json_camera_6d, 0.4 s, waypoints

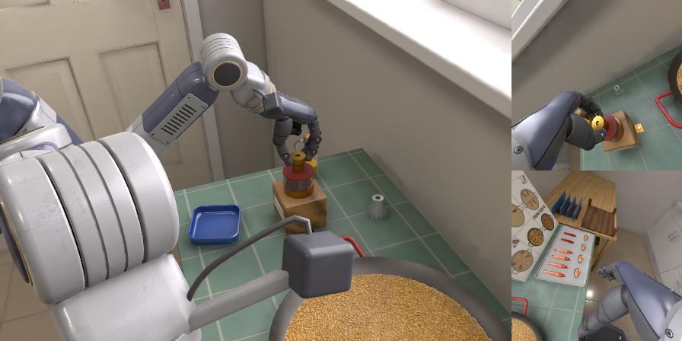R 4 232 284, 33 64 69, 2 73 -68, 96, tips 15 -12 123, 21 106 124, 4 106 125, -13 107 122, -28 104 102. L 75 -27 844, 9 81 58, -88 33 -33, 21, tips 16 -29 124, 24 -65 125, 6 -66 125, -10 -41 57, -22 -41 51. Base. Camera 633, -8 -81 -58
{"right": {"position": [0.004, 0.232, 0.284], "rotation": [0.945, -0.240, -0.223, 0.023, 0.729, -0.684], "gripper": 0.096, "thumb": [0.015, -0.012, 0.123], "index": [0.021, 0.106, 0.124], "middle": [0.004, 0.106, 0.125], "ring": [-0.013, 0.107, 0.122], "little": [-0.028, 0.104, 0.102]}, "left": {"position": [0.075, -0.027, 0.844], "rotation": [0.460, 0.485, -0.744, -0.884, 0.332, -0.330], "gripper": 0.021, "thumb": [0.016, -0.029, 0.124], "index": [0.024, -0.065, 0.125], "middle": [0.006, -0.066, 0.125], "ring": [-0.010, -0.041, 0.057], "little": [-0.022, -0.041, 0.051]}, "base": [0.000, 0.000, 0.000]}

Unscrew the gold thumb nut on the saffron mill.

{"right": {"position": [0.004, 0.232, 0.284], "rotation": [0.944, -0.241, -0.224, 0.024, 0.730, -0.683], "gripper": 0.096, "thumb": [0.015, -0.012, 0.123], "index": [0.021, 0.106, 0.124], "middle": [0.004, 0.106, 0.125], "ring": [-0.013, 0.107, 0.122], "little": [-0.028, 0.104, 0.102]}, "left": {"position": [0.075, -0.027, 0.843], "rotation": [0.946, 0.122, -0.301, -0.314, 0.578, -0.753], "gripper": 0.006, "thumb": [0.016, -0.045, 0.119], "index": [0.023, -0.055, 0.122], "middle": [0.006, -0.057, 0.121], "ring": [-0.010, -0.044, 0.055], "little": [-0.021, -0.041, 0.051]}, "base": [0.000, 0.000, 0.000]}
